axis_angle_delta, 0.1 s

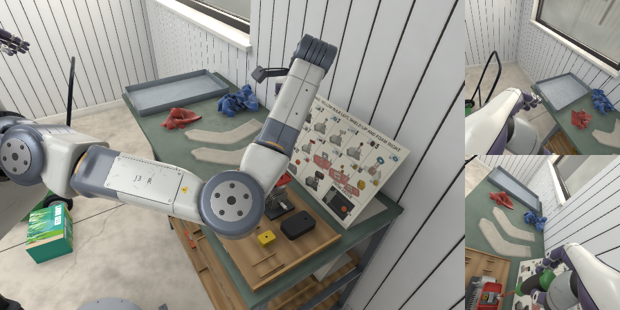R 444 -616 362, 12 -7 -99, 92 38 8, 25, tips 15 27 124, 24 66 125, 6 68 126, -10 43 56, -22 42 51. L 518 273 437, 25 -72 -64, -91 -41 11, 96, tips 15 12 123, 21 -106 124, 4 -106 125, -13 -107 122, -28 -104 102. Camera -219 -630 739, 75 18 -63, 23 -97 0

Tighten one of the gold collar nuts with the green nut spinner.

right position: 0.0 0.0 0.0; rotation: 0.02 -0.98 0.19 0.2; gripper: 1.0; thumb: 0.1 1.9 -0.5; index: -0.1 -0.8 -0.2; middle: 0.0 -1.3 -0.6; ring: 0.0 0.0 0.0; little: 0.0 0.0 0.0
left position: 0.0 0.0 0.0
